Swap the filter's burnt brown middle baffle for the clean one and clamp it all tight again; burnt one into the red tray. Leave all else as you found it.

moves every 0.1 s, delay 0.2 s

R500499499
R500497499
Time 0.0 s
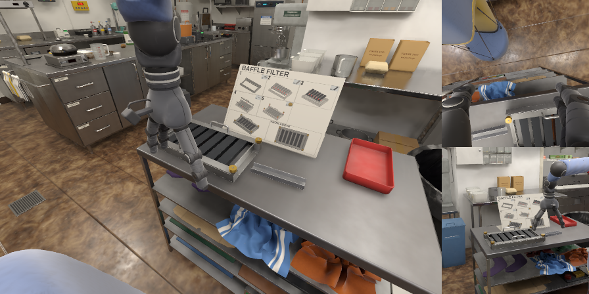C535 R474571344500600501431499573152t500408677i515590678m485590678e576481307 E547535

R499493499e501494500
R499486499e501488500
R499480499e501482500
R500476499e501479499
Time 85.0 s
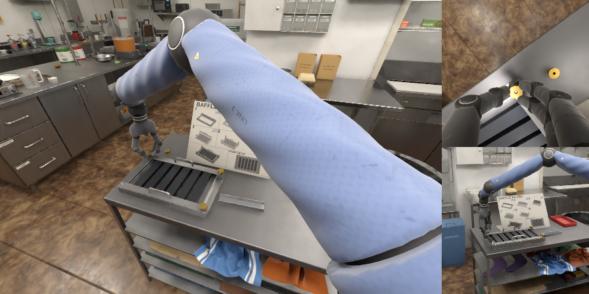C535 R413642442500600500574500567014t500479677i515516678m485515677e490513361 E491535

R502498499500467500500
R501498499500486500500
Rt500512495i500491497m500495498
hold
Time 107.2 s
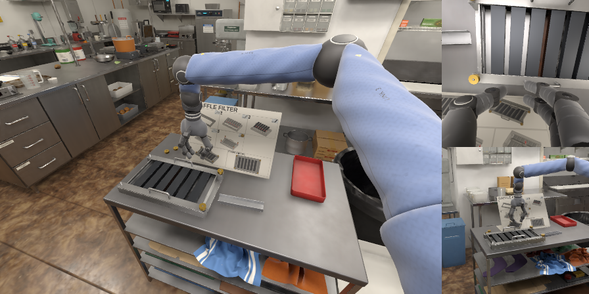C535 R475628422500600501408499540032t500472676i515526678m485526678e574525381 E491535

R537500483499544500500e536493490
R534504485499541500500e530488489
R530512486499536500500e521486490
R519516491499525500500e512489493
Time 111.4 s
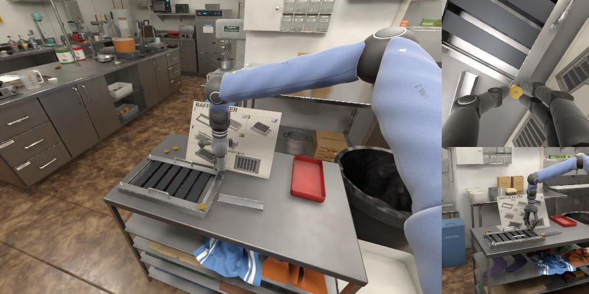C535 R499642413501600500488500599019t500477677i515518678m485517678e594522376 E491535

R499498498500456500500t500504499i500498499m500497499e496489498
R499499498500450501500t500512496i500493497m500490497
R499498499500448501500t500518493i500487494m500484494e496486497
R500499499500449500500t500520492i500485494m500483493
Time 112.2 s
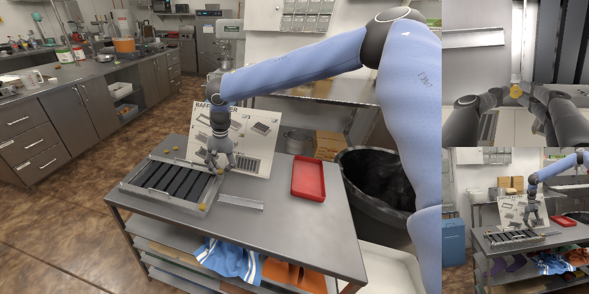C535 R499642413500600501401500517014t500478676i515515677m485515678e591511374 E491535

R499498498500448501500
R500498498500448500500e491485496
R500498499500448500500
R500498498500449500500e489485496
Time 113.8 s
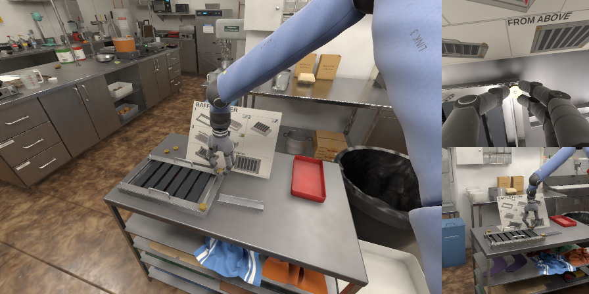C535 R499642413500600499592499461014t500478676i515514677m485514678e572485366 E491535

R501497499501450500500
R501498499500451500500
R501498499500451500500
R501497499500450500500
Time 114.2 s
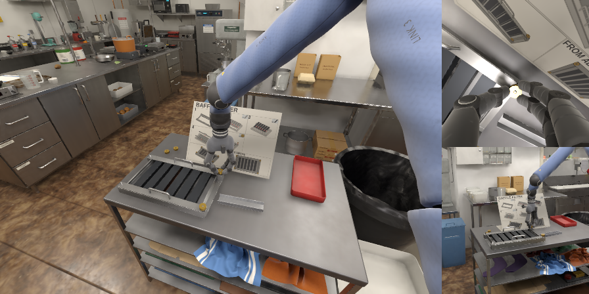C535 R499642413500600500594500534014t500478677i515514677m485514678e566480363 E491535

R501497499500451500500
R501498499500458500500
R501498499501476500500
R501498499501492500500
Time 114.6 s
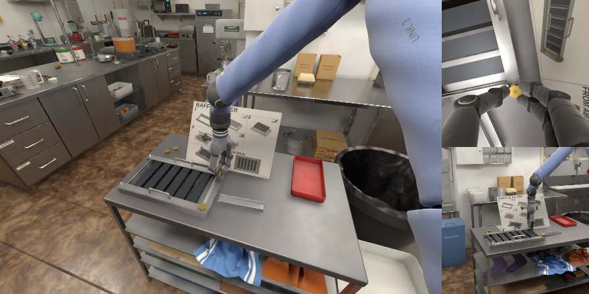C535 R499642413500600500542500591013t500478677i515515677m485513678e565480363 E491535

hold
hold
R501498499500504500500t500512496i500492497m500492497e508510505
R501498499500509500500t500502500i500499500m500499500e517517509
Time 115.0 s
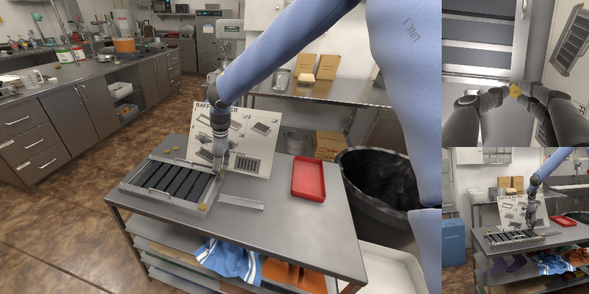C535 R499642413500600501529499596013t500478677i515515677m485513678e565480363 E491535

R500499499500526500500t500499500i500501500m500501500e537537517
R499499499500544500500t500498500i500503500m500502500e552560525
R500500499499553500500t500496499i500503499m500503499e546562523
R500500499499553499500t500494500i500508500m500508500
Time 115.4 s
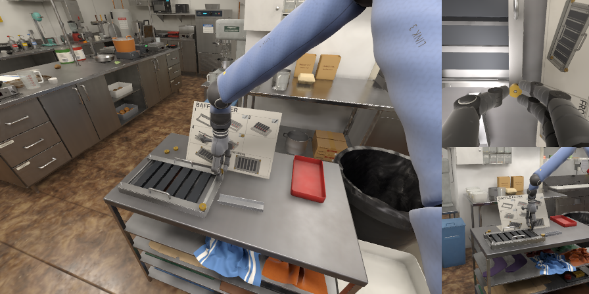C535 R499642413500600501552499586016t500477677i515516678m485515678e580493369 E491535

R498499498500552499500t500494500i500509500m500509500
R497498498500552499500t500495499i500507500
R499498499500552499500t500500499i500503500m500504500
R500500500500552499500t500503500
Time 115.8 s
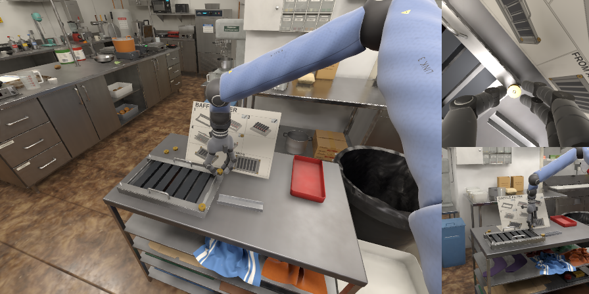C535 R499642413500600500596500527031t500470677i515524678m485523678e588506372 E491535

R499500499500552499500e506516504
R498499498500551500500
R499498499500551500500t500501500
R499498499500551499500e506517504
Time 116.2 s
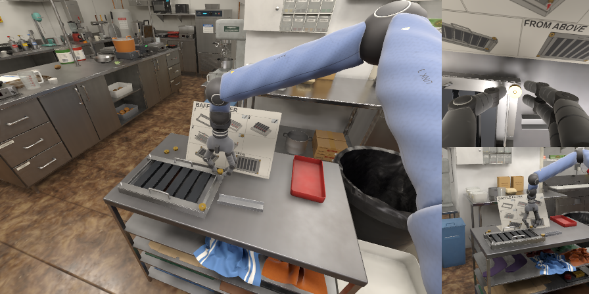C535 R499642413500600499589500454031t500472677i515526678m485526678e591512374 E491535

R499500499500550499500e500509503
R498499499500547499500e500505502
R499499498500546500500
R499499498500548500500e506513502
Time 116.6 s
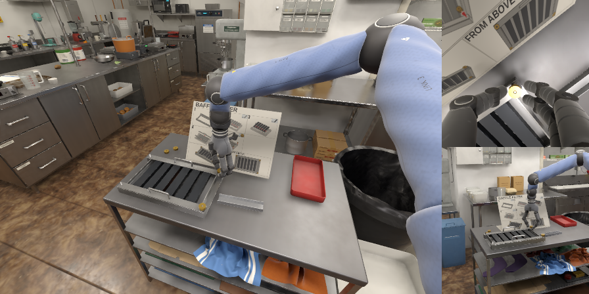C535 R499642413500600500543500410031t500472677i515526678m485526678e592516375 E491535

R500499499500550500500
R499498499500551500500
R499499499499551499500e504515503
R499499499499551499500
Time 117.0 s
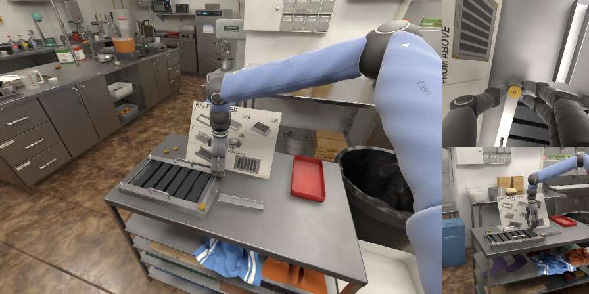C535 R499642413499600500466500406031t500473676i515526678m485526678e596522376 E491535

R498498499500551499500
R499499498500552499500e504514502
R499499499500551500500
R499499499500550500500e502512502
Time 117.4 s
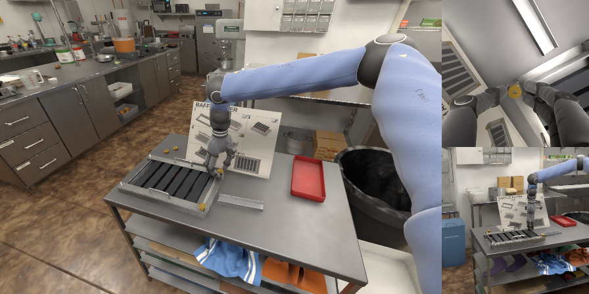C535 R499642413500600500416500446031t500473676i515526678m485526678e596526377 E491535

R499499499500549500500
R499498499500549499500
R500499498500550499500e500512502
R499499499500548500500
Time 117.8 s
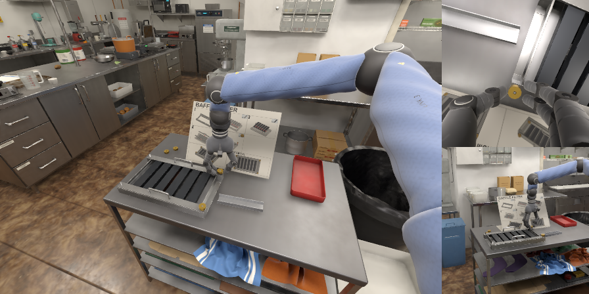C535 R499642413499600500401499515031t500473676i515526678m485526678e598530377 E491535

R499498499500547500500e500507501
R499499499500546500500e496494500
R499499498500547499500e497493500
R499498499500548500500
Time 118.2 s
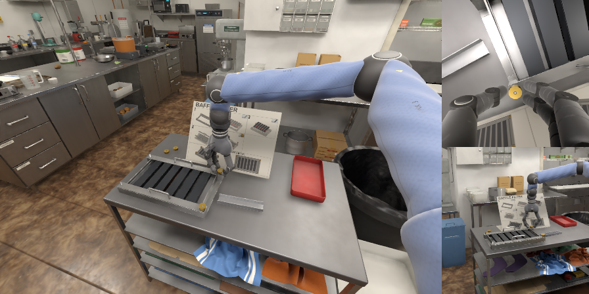C535 R499642413500600500434500575031t500473676i515526678m485526678e598534377 E491535

R499499499500536500500
R500499499500516500500
hold
R499499498500500500500
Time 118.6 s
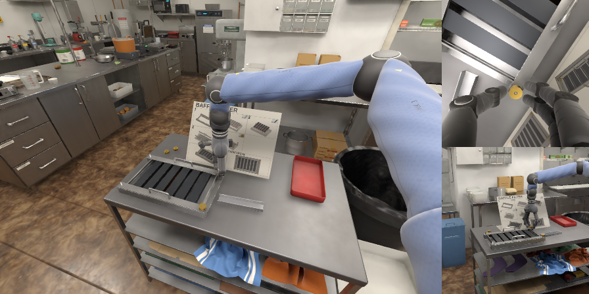C535 R499642413500600500494500600031t500473676i515526678m485526678e598534378 E491535

hold
Rt500501500m500498500
R500498499t500505500i500496500m500495500e500495499
R501498499m500495500e497491499
R501498499500499500500t500505500m500495500e498492499
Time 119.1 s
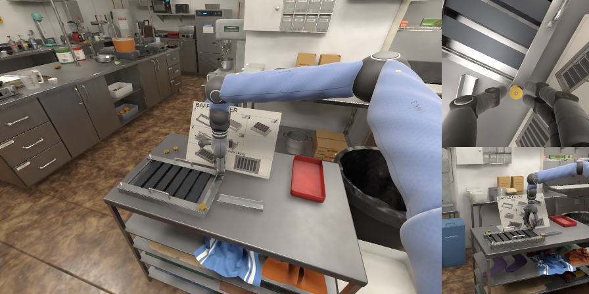C535 R499642413500600500495500600030t500473676i515526678m485525678e598534378 E491535

R500498499t500505500i500496500m500495500
R499499499500498500500t500505500i500496500m500495500
R499498499500497500500t500499500m500495500
R499498500500496500500i500496501m500494500
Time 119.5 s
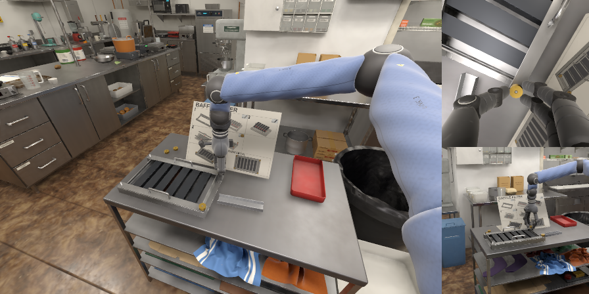C535 R499642413500600500494500600020t500478677i515522678m485520678e598531377 E491535

R499499500501493500500t500502499i500501500m500499499
R499499499501483500500t500508498i500497499m500497498
R499498498500469500500t500513496i500496497m500496497
R499498499500458500500t500509497i500496498m500496498e498492499
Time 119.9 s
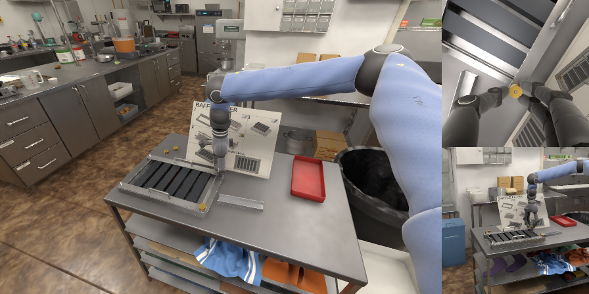C535 R499642413500600500485500599017t500477677i515519678m485515678e597530377 E491535

R499498500500452500500t500509497m500494498
R499498500501450500500t500510497i500496499m500493498e498488498
R499498499500449500500t500511496i500495499m500492498
R498497499500449500500t500512495i500494498m500492497
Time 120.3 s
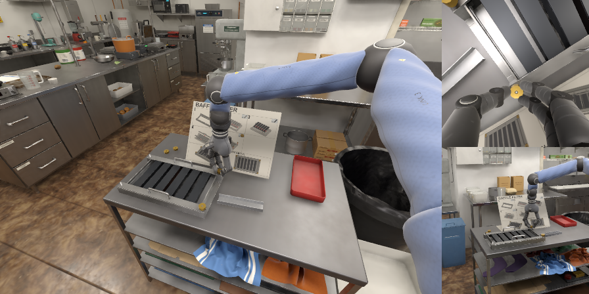C535 R499642413500600500431500572014t500480677i515518677m485516678e596526376 E491535

R498498499500449500500m500491497e495490499
R498498499500449501500
R498498498500449501500e496488498
R498498498500449500500
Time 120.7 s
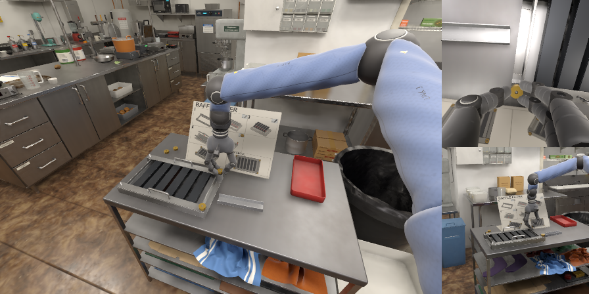C535 R499642413500600500400500507013t500480676i515517677m485516678e595521376 E491535

R498498498501448500500e493487498
R498498498500449500500
R499498497500449501500e494489498
R499498497500449501500
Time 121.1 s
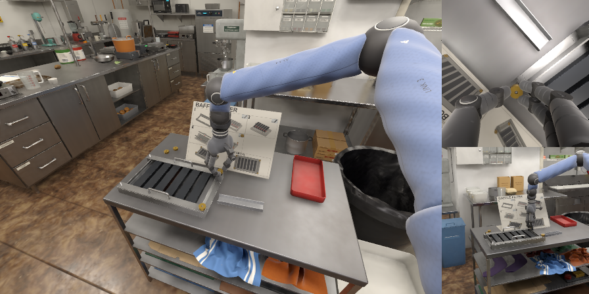C535 R499642413500600500422500438013t500480676i515517677m485515678e592515374 E491535

R499498497500449500500e493486497
R499498497500449500500
R500498497500449500500e491486497
R500498497500449500500
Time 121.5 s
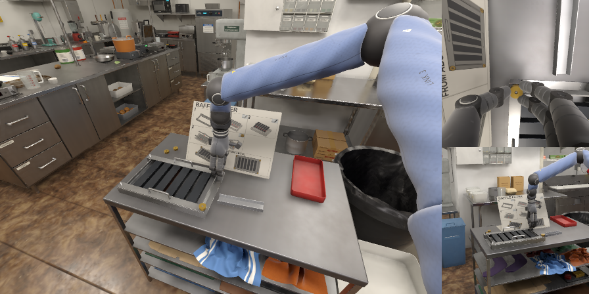C535 R499642413500600500484500401013t500480676i515517677m485515678e589509373 E491535

R500498497500450500500
R501498497500449500500e490486497
R501498497500448500500
R501498498500449500500e488484496
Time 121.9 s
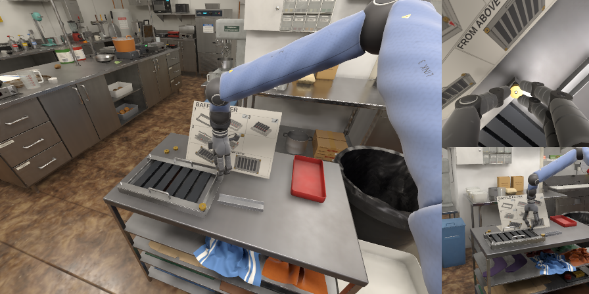C535 R499642413500600499554500416013t500480676i515516677m485515678e586502372 E491535

R502498498500449500500
R502497498500448500500
R502498499500447500500e487485495
R502498499500447500500
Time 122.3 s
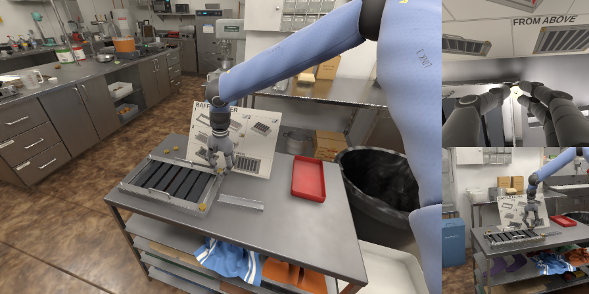C535 R499642413500600499597500475013t500479676i515516677m485515678e581496370 E491535

R502497499501447500500e484483494
R502497499500447500500i500497499m500494497
R502497499500447500500
R502497500500447500500e483485493
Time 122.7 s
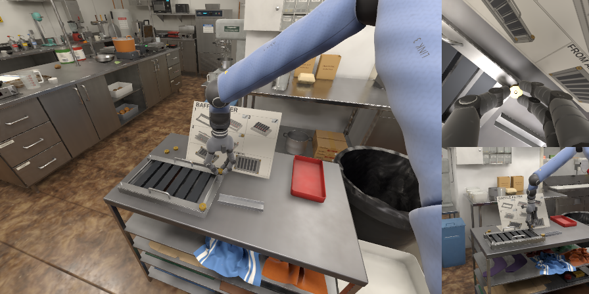C535 R499642413500600500587500549014t500479677i515516677m485514678e574488367 E491535

R502497500500447500500
R502497500500454500500
R502497500500474500500
hold
